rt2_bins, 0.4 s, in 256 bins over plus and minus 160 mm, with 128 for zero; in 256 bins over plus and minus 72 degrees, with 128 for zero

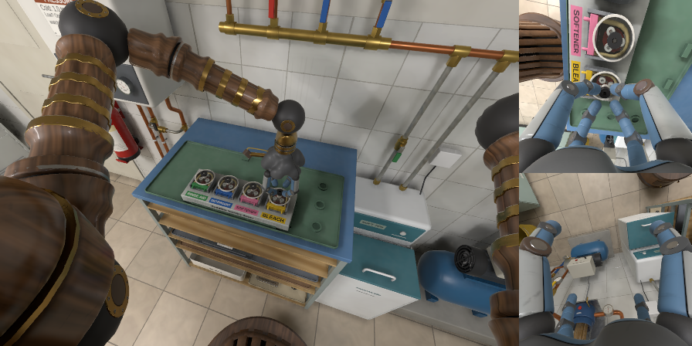R 516 -706 259, 0 0 -100, 84 54 0, 195, tips 0 -110 179, 109 0 179, 0 109 179, -109 0 179. L 568 102 117, 0 0 -100, 57 82 0, 31, tips 0 25 179, 25 -1 179, 0 -25 179, -26 0 179. Base. Camera 112 24 710, 63 21 -75, 32 -95 0

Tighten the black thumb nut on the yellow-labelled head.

0 128 128 128 128 128 128 0 128 128 128 128 128 128 128 128 128 128 128 128 128 128 114 127 127 168 214 128 128 128 128 128 128 128 128 128 128 128 128 128 128 128
